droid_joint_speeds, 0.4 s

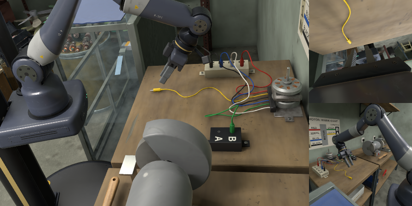R joints 9 51 63 1 102 2, 483 -68 87, -58 11 -81, -20 -98 1, 28. Torso joints 429. Camera 449 -1005 647, -1 82 -57, 98 -9 -15

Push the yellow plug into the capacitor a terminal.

[-0.18, 0.25, -0.04, 0.15, 0.27, 0.13, 0.74, 0.000]
